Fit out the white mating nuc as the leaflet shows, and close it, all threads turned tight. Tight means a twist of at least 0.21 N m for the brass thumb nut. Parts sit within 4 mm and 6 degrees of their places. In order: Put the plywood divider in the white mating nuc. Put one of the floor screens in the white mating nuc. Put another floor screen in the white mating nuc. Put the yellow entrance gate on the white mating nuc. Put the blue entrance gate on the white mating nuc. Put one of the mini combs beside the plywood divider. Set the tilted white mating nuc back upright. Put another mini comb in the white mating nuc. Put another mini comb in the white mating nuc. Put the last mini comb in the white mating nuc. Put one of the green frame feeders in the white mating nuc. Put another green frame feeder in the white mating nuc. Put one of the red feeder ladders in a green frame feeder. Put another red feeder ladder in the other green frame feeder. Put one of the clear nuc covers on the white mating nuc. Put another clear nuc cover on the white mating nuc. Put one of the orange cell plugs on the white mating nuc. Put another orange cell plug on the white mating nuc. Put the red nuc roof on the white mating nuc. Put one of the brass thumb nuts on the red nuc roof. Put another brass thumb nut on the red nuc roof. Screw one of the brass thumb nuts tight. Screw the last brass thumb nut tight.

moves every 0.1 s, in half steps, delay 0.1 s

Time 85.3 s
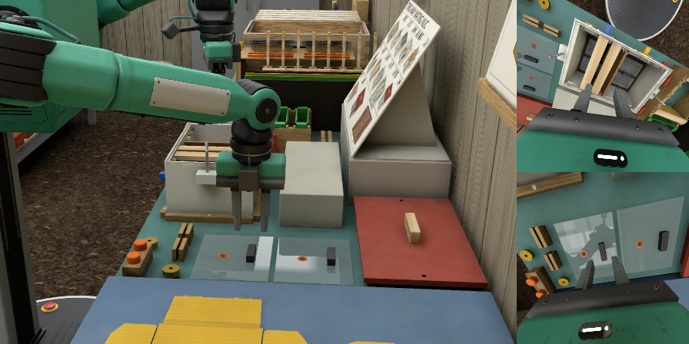C522 R500623503500600501600501493034e425543454 L483589575501600500473500596042e481517670

L529514625498440501500e486494612
L529512625501438502500
L528512623501436502500
L528514623500438500500
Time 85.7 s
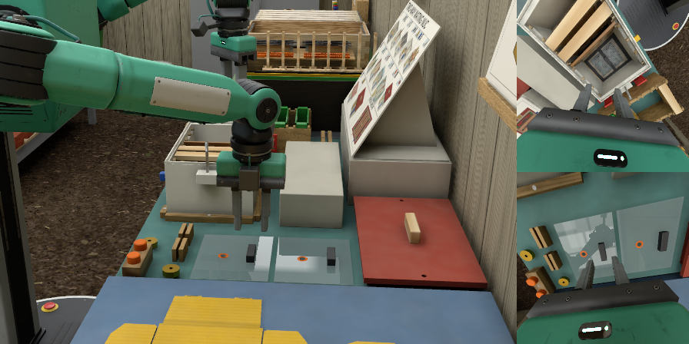C522 R500623503499600501600501493034e425543454 L490592601500600500434500575042e477516695

L529512625500438500500e462502600
L529512625500442500500e458504596
L530512622500444500500e456512592
L528516623503450501500e455520588
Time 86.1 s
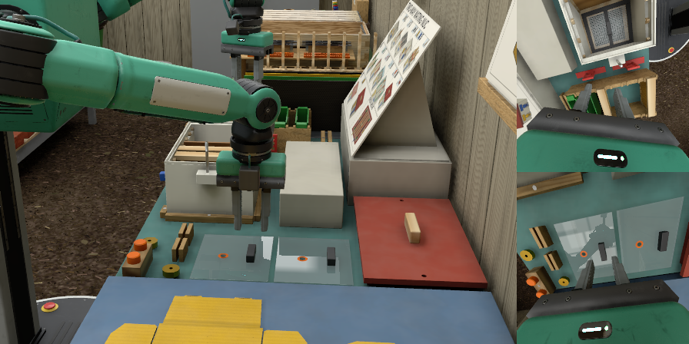C522 R500623503500600501600501493034e425543454 L496595627500600499408501539042e468518717

L527522617503456501500e456524578
L521544593500466500500e470530558
L513562564500476500500
L506554534
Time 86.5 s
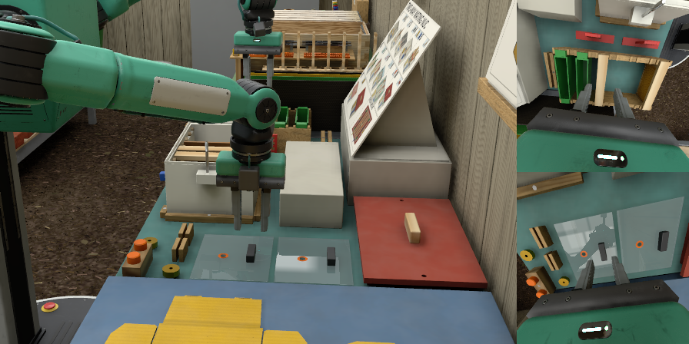C522 R500623503500600501600501493034e425543454 L502602649500600499401500510042e460524730

L502532511
L498512501
L497502499
L497498499
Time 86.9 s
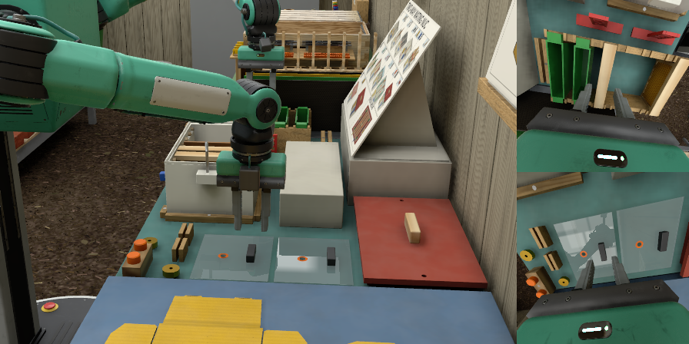C522 R500623503499600501600501493034e425543454 L503609652500600500400500508042e461526731

hold
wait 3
L499500498
hold
hold
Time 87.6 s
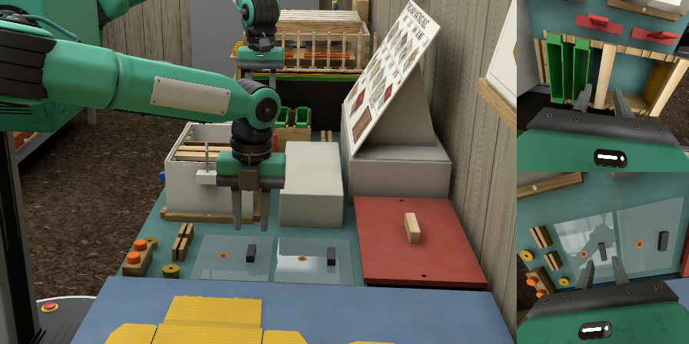C522 R500623503499600501600501493034e425543454 L503609651500600500400500508042e461526730

hold
L497498502
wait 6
L498510501
L498526501
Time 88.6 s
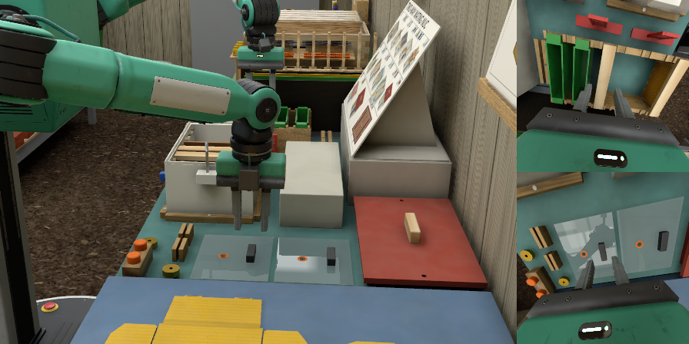C522 R500623503499600501600501493034e425543454 L502609651500600500400500508042e461526730

L497542499
L497548499
L498538501e513512490
L498522501
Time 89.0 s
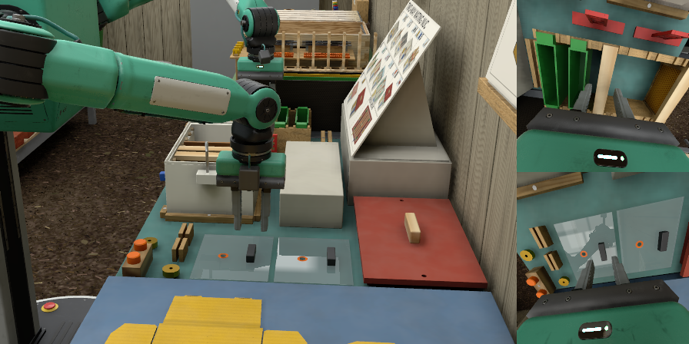C522 R500623503499600501600501493034e425543454 L502618651500600500400500508042e464530729

L498506501
hold
hold
L498498501500500500476
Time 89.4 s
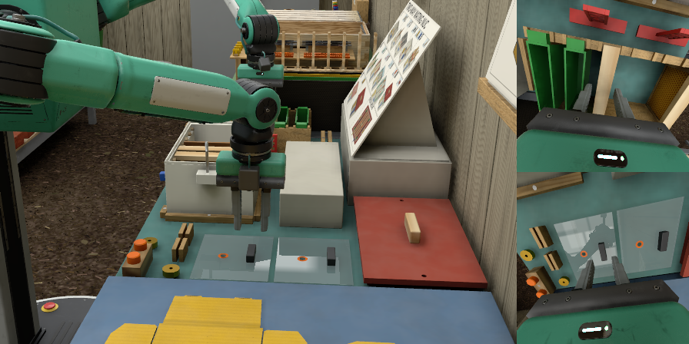C522 R500623503500600501600501493034e425543454 L502620651500600500400500508042e464530729

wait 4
L498498501500500500494
hold
hold
hold
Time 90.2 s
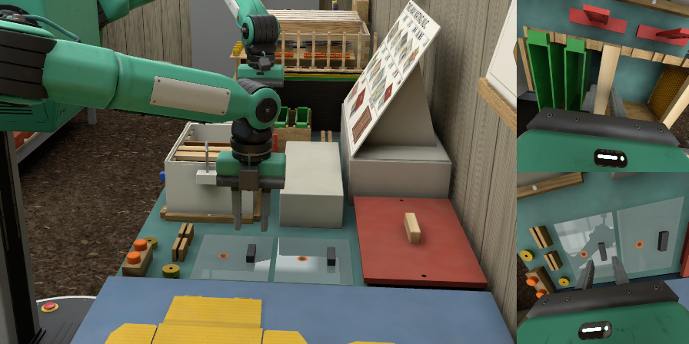C522 R500623503499600501600501493034e425543454 L502620651500600500400500508024e464530729

hold
L498480501
L498458501
L498422501
L497396499
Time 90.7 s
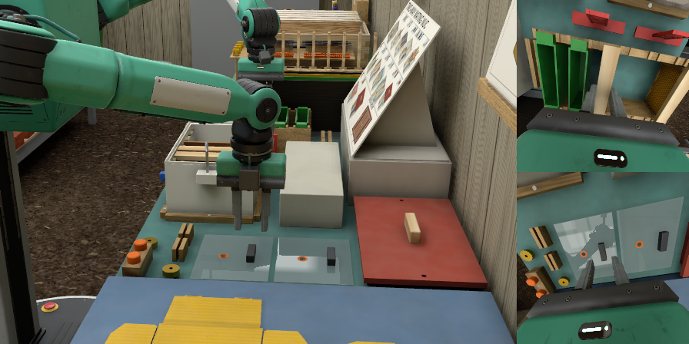C522 R500623503499600501600501493034e425543454 L503611651500600500400500508024e462527730

L496378498e475450501
L495376489500504500500e480446494
L490382464500516500500e494450475
L482398439500532500500e510456459
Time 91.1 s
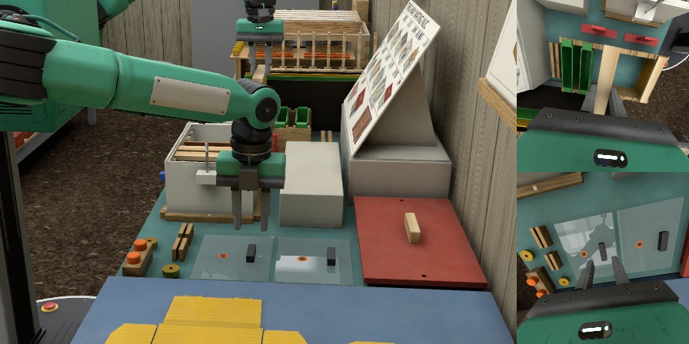C522 R500623503500600501600501493034e425543454 L502586647500600500401500513024e458516729

L473430413500552500500e527466441
L468458400500568500500e539478429
L468482400500574500500e544492426
L471494405499576498500e544500429
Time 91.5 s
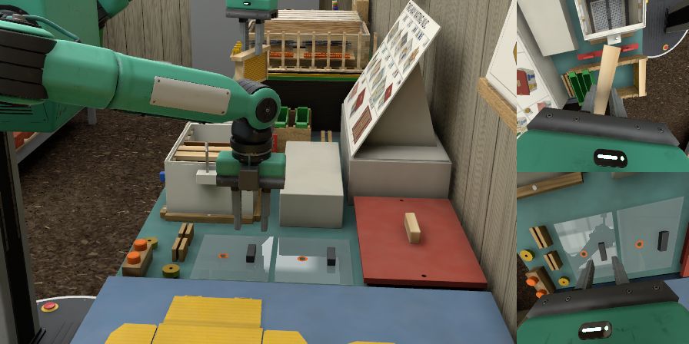C522 R500624503499600501600501493034e425543454 L496576628500600500416500555024e464511715

L472498412499578498500e542506430
L472498412498578501500e540506427
L470498408498576501500
L470500404499576498500
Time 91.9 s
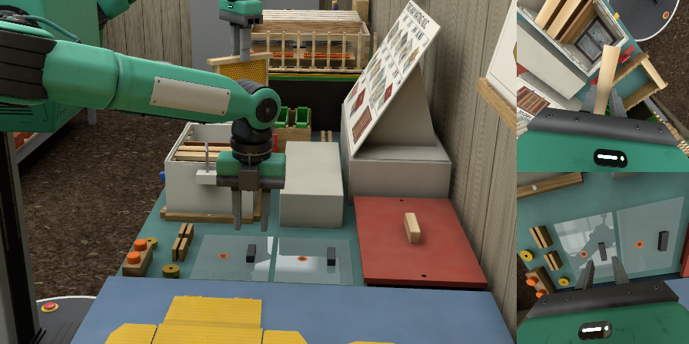C522 R500623503500600501600501493034e425543454 L490575608500600500459500591024e473511700

L467512399499574498500
L466528397500566500500
L471552414500544500500e530530414
L481566441498522501500e522530435
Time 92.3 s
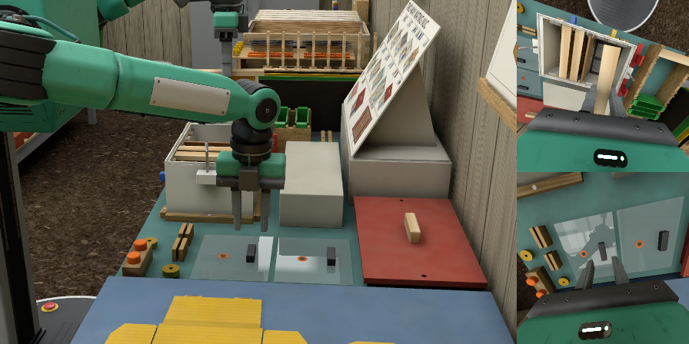C522 R500624503499600501600501493034e425543454 L484582587500600501504499600024e480516680

L491556473497508499500
L494534494
L497512502
hold
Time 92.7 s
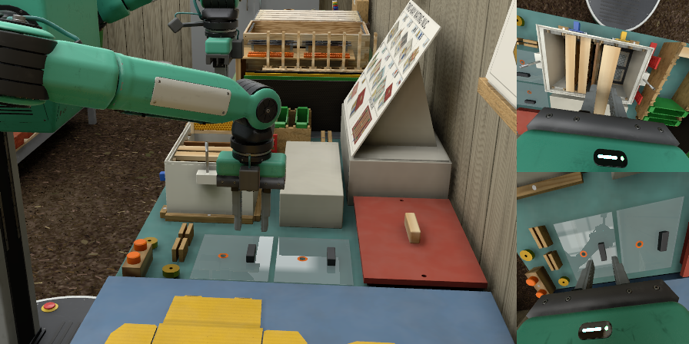C522 R500623503499600501600501493034e425543454 L483590583500600499508501600024e482520676

L498498501
hold
hold
hold
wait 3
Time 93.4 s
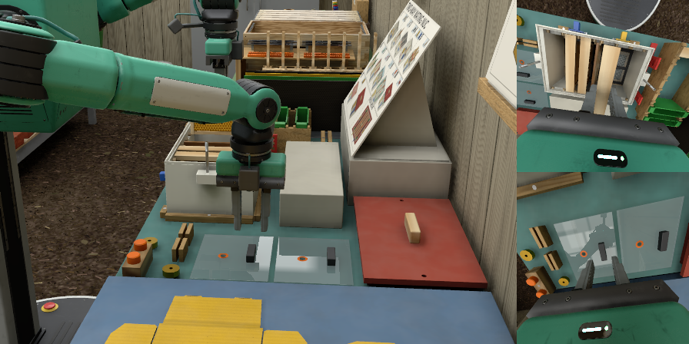C522 R500623503499600501600501493034e425543454 L483590583500600499508501600024e482520676

hold
L498498504
hold
hold
L499498503
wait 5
L494510501502500499500
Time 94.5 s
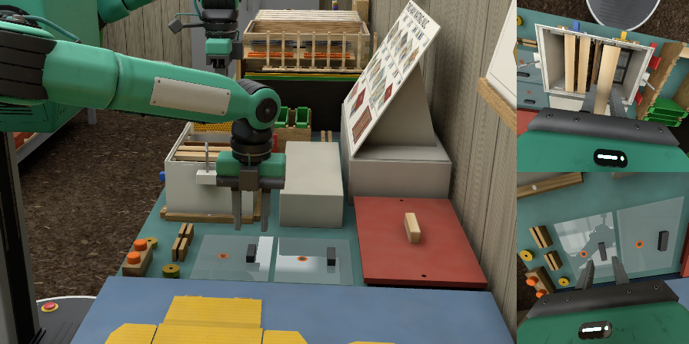C522 R500623503499600501600501493034e425543454 L483590583500600499508501600024e482520676

L491526501
L492546502501500495500
L497560502500500493500
L498562504499500491500
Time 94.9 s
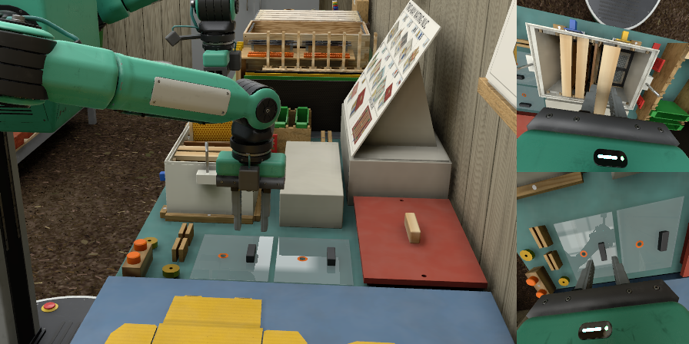C522 R500623503500600501600501493034e425543454 L482600583503600501508499600024e483523674

L499558503
L499546503500500496500
L497532502e504512491
L492516502
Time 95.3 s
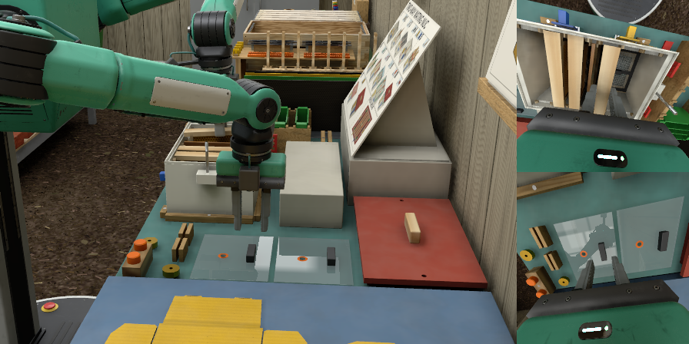C522 R500624503499600501600501493034e425543454 L482610583506600501508499600024e485527672

L489504502
L492504502500500507500
L495510503500500512500
L499514503499500510500
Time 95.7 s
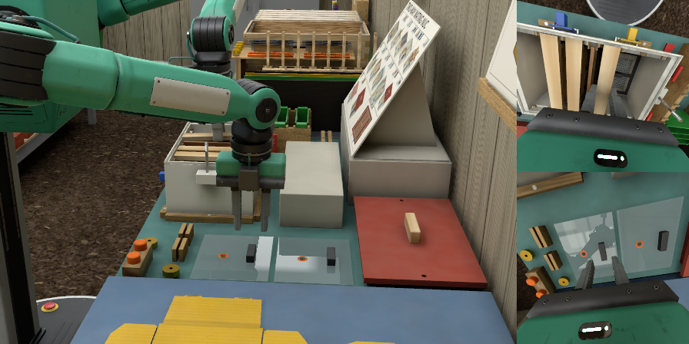C522 R500623503500600501600501493034e425543454 L481612583502600501507499600024e485529672

L499512503500500504500
L499508503
L499504503
L501502502
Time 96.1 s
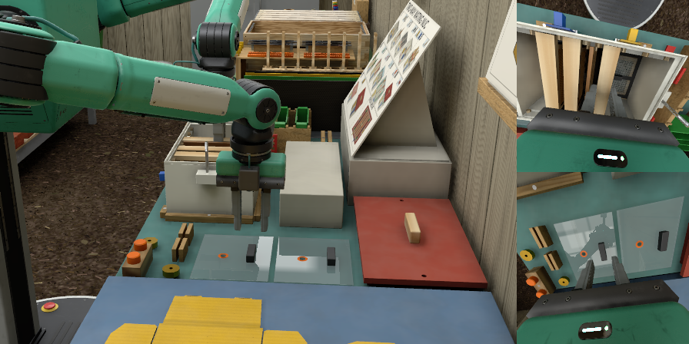C522 R500623503500600501600501493034e425543454 L481614583500600501508499600024e486531672

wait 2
L498500501500500500510
L498500501500500500504
L498498501
L499484503
L499464503500498500500
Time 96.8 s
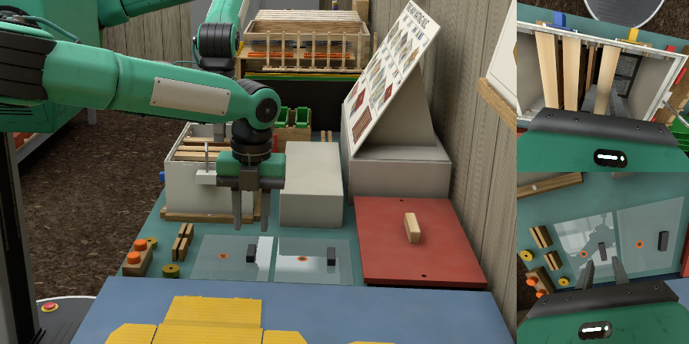C522 R500624503499600501600501493034e425543454 L481614583500600501508499600028e486531672

L498430501500490500500
L496408505500480500500e484448512
L492410529499466498500e479442534
L484432559500454500514e475452559
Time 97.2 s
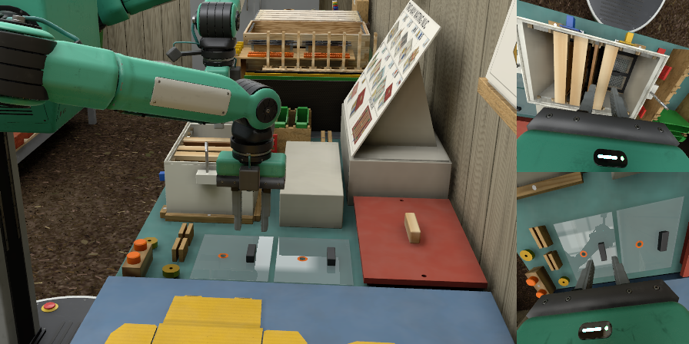C522 R500623503499600501600501493034e425543454 L481599584500600501497499600028e482521676

L478466591500444500500e474466584
L473494610500436500500e470478598
L470508616498432501500e464484606
L467510616498428501500
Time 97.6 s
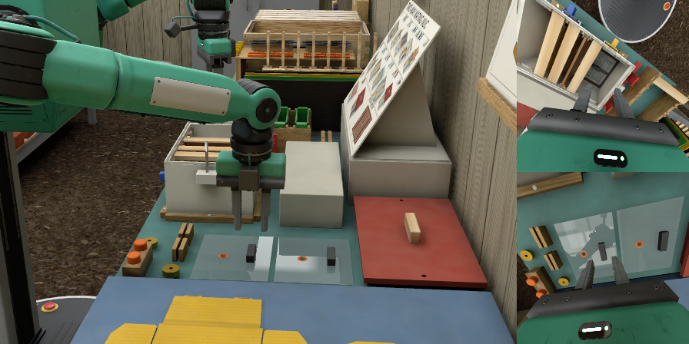C522 R500623503499600501600501493034e425543454 L476594603500600500456500590042e475515697

L467508616501428502500
L470508616501428502500
L470510616500430500500e436502607
L470510616500432500500e427508607
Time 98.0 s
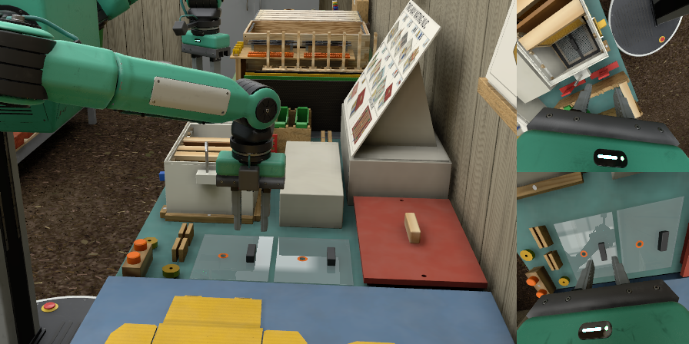C522 R500623503499600501600501493034e425543454 L470596628500600500417500555042e463514720

L470510616501440502500e421522609
L471516611501448502500e420536603
L479542578503460501500
L488564542502472499500
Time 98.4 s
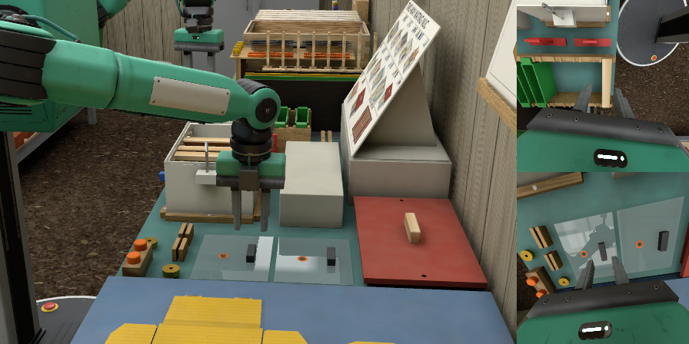C522 R500623503500600501600501493034e425543454 L464599651500600499401500516042e448521740

L497556514502486499500
L499530503
L498510501
L497502502500500500500
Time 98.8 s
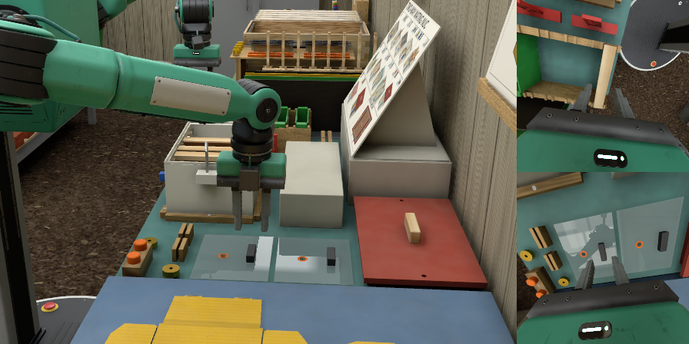C522 R500624503499600501600501493034e425543454 L464609654500600500400500507042e449525741

hold
hold
hold
hold
L499498498
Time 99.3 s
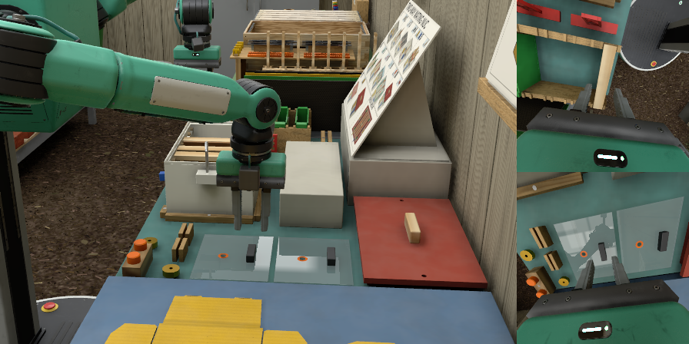C522 R500623503499600501600501493034e425543454 L464609654500600500400500507042e449525741

hold
hold
L498500501
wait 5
L498512501
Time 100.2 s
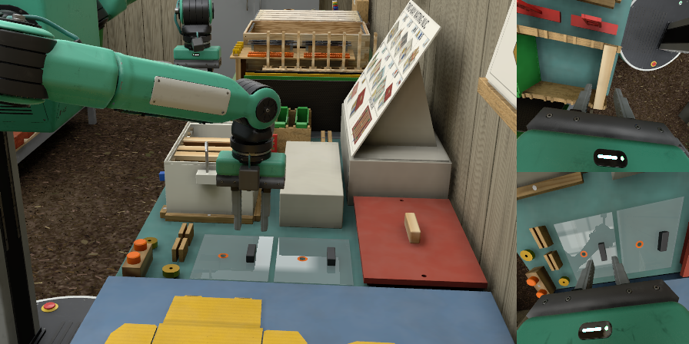C522 R500623503499600501600501493034e425543454 L464609654500600500400500507042e450525741

L498526501e512506493
L497542502e516512492
L497548502e520534495
L497538502e516542500
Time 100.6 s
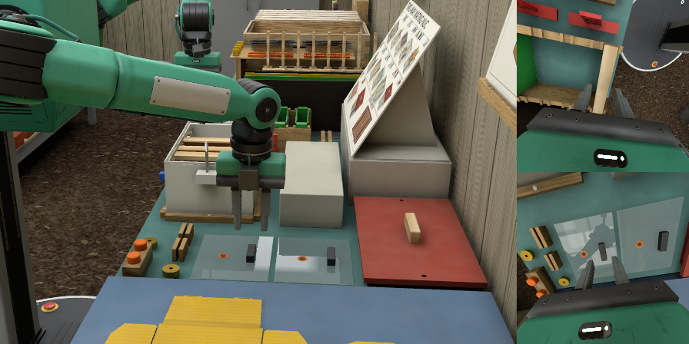C522 R500623503500600501600501493034e425543454 L464616654500600500400500507042e453529740

L498522501e509532504
L498508501e504516500
Le501506502
hold
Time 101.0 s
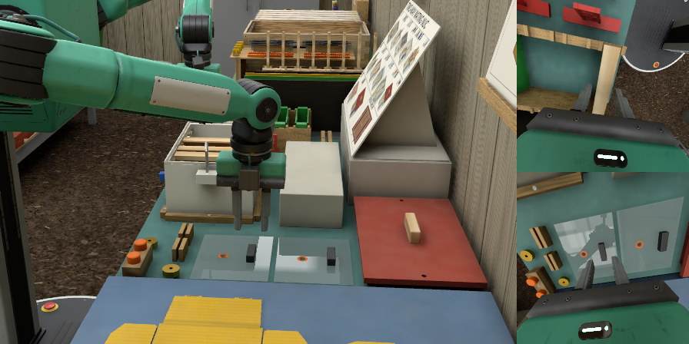C522 R500623503499600501600501493034e425543454 L464620654500600500400500507042e454533741

L498498501500502500476
hold
L498498501500500500500
hold
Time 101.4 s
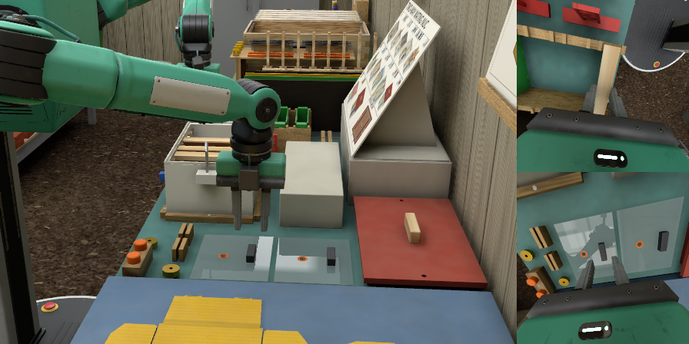C522 R500623503499600501600501493034e425543454 L464620654500600500400500507024e453533741

hold
L498500501500500500494
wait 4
L498482501
L498458501
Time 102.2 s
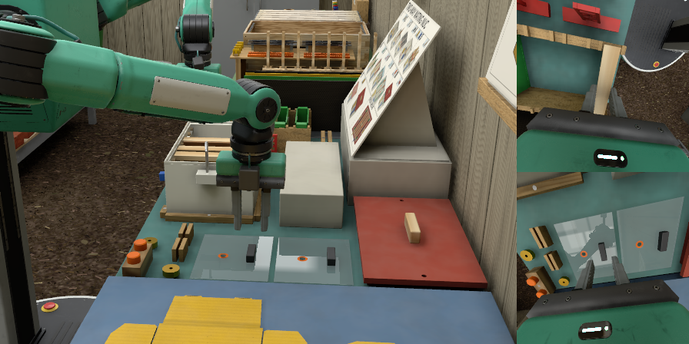C522 R500623503499600501600501493034e425543454 L464619654500600500400500507024e453532741

L500424500
L499396498e470456509
L500380496e468446505
L503378489500504500500e475446497
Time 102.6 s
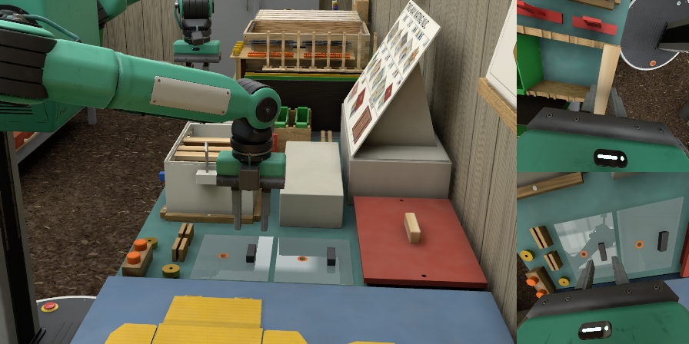C522 R500623503499600501600501493034e425543454 L464599654500600500400500507024e447524743

L509386469500518500500e498446473
L517398443500534500500e524444448
L524426420500552500500e550452428
L528456408500566500500e566468416
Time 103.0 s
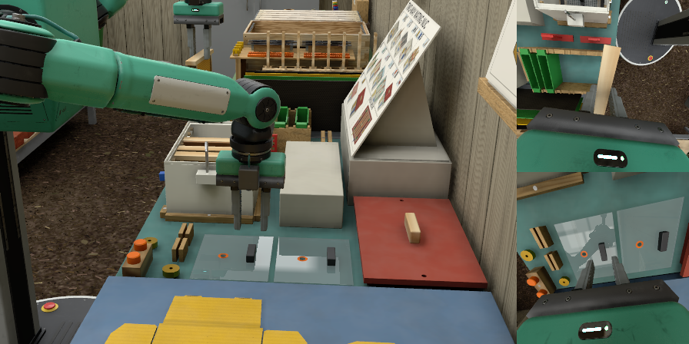C522 R500623503499600501600501493034e425543454 L467578643500600500405500530024e450512734

L528480411500574500500e569486414
L526492416500576500500e565500418
L524498420499578498500e560508421
L524500420499576498500e557512424
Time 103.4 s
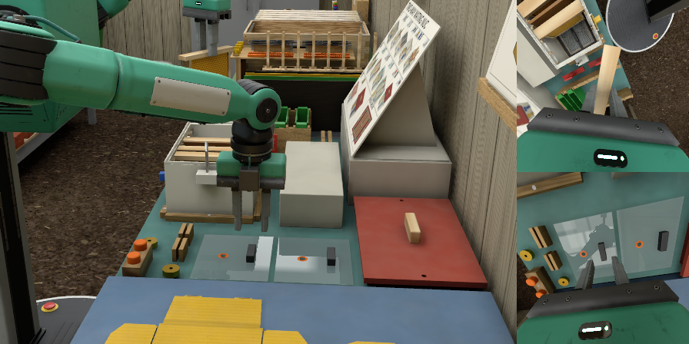C522 R500624503499600501600501493034e425543454 L473576624500600501435499576024e464511716

L526500419499576498500e553514421
L526502416499576498500e551520418
L528514408497574499500e550526409
L529530405498568501500
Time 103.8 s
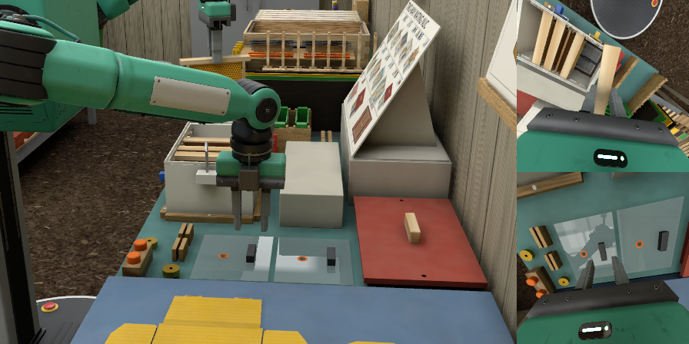C522 R500623503499600501600501493034e425543454 L479577605500600500485500599024e475514698

L525552422500546500500
L516566446499524498500
L507556473
L501532495
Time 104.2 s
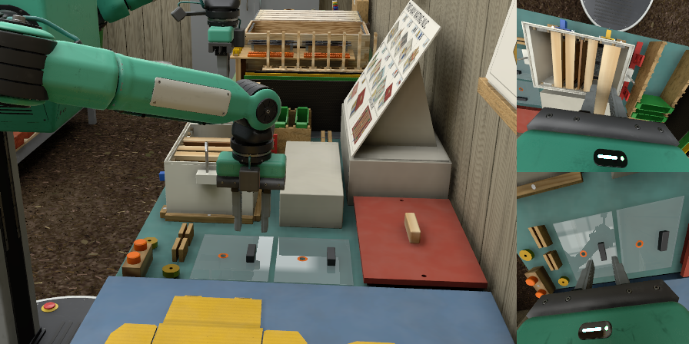C522 R500624503499600501600501493034e425543454 L483589592500600500508500600024e482522685

L499512503
L498504504500500500500
hold
hold
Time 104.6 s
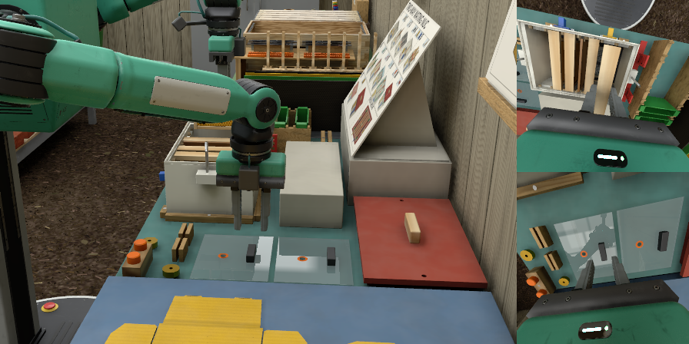C522 R500623503500600501600501493034e425543454 L483591592500600500508500600024e482523685

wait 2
L498496504
hold
L498498504
hold
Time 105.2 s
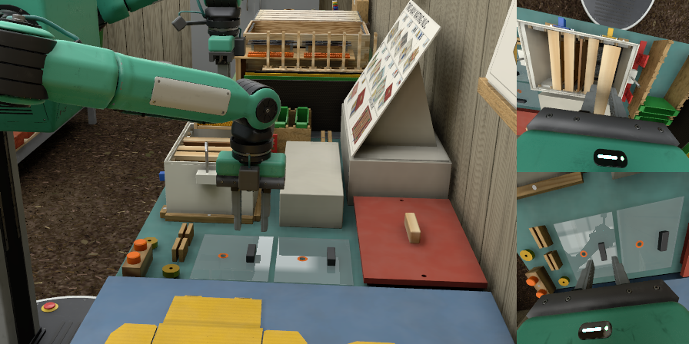C522 R500623503499600501600501493034e425543454 L483591593500600500508500600024e482523685

hold
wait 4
L494510501
L489524502501500497500e502504492
L490544503501500495500
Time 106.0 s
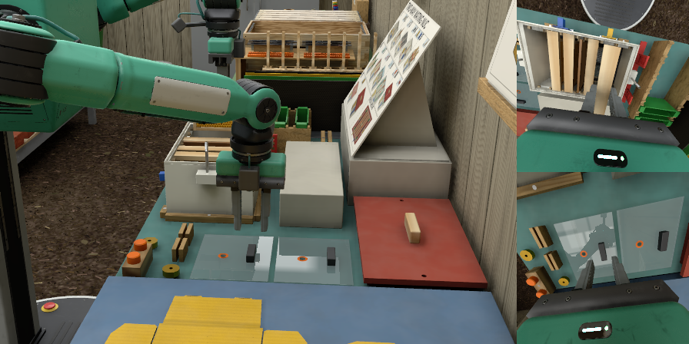C522 R500623503499600501600501493034e425543454 L483593593500600500508500600024e482524685

L494558501499500491500
L499564503498500492500
L499558503499500494500
L499546503500500496500
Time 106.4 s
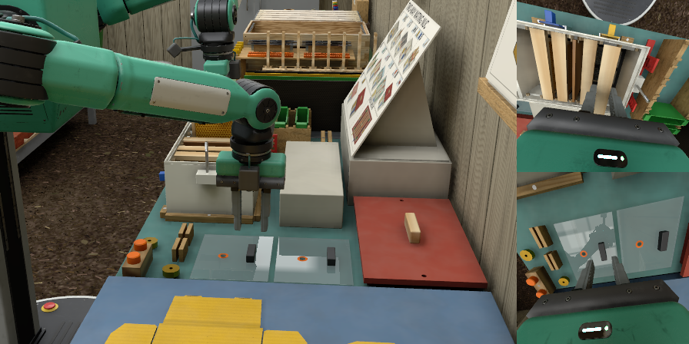C522 R500623503499600501600501493034e425543454 L482606593506600500507500600024e484529683

L497532502
L492516502
L489506502
L492504502500498507500
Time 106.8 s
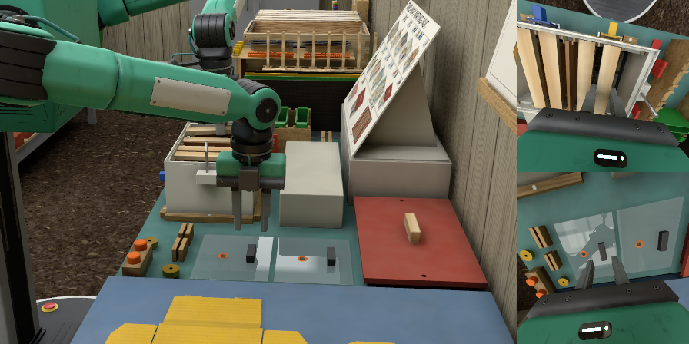C522 R500623503499600501600501493034e425543454 L482611593507600500507499600024e485531682

L494510501500500512500e503512498
L497514502501500509500
L498512501500500504500
L499510503
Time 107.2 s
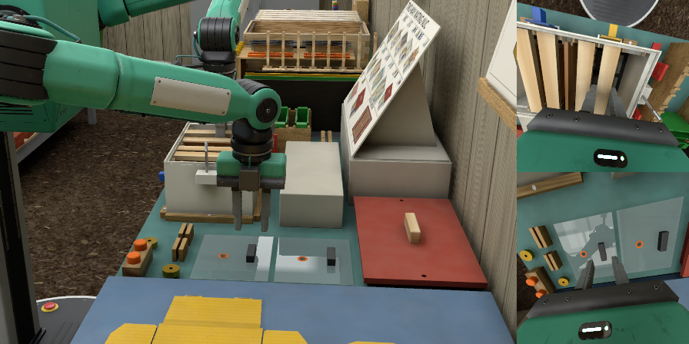C522 R500623503500600501600501493034e425543454 L481614593501600500507500600024e485533682

L499506503
hold
hold
L499500503500500500510
L499500503500500500504
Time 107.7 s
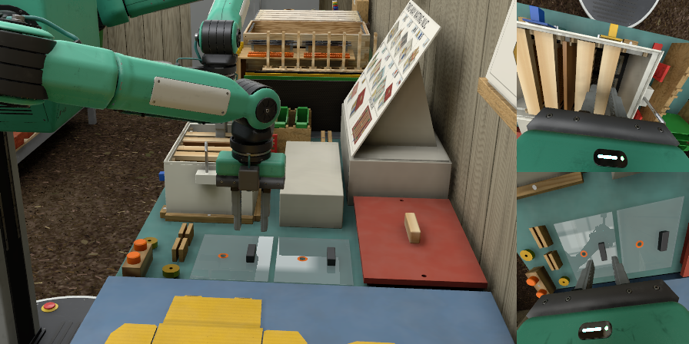C522 R500623503500600501600501493034e425543454 L482614593500600500507500600024e486534682

L499492503
L498474501
L498446501
L497416502
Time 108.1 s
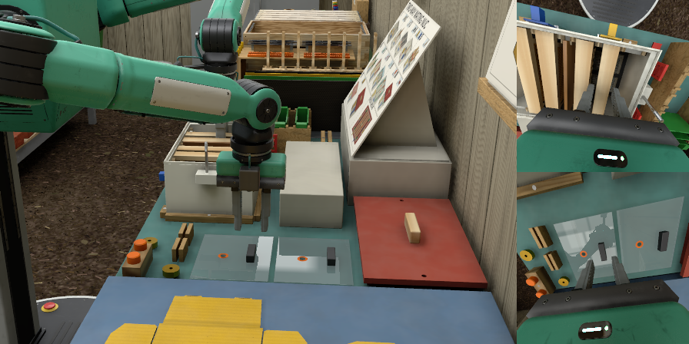C522 R500624503499600501600501493034e425543454 L482611593500600501507499600034e485531683

L507408515
L521424539
L536460567500500500540e481488565
L549496589500500500540e481506580
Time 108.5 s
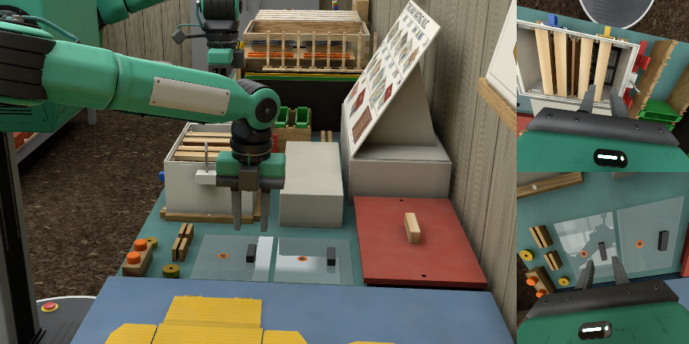C522 R500623503500600501600501493034e425543454 L485595598500600500507500600028e481525692

L557520601500500500540e479522585
L558526603500500500533
L557526601
L557524601
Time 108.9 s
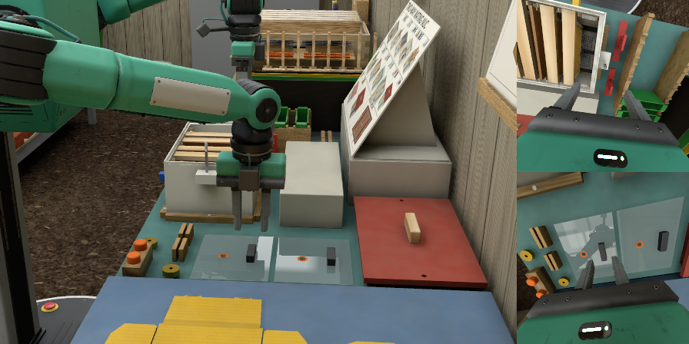C522 R500623503499600501600501493034e425543454 L497598618500600500507500600089e476530711

L556524604e470528570
L556524604e469522561
L554524596e471522553
L547528586e477524542
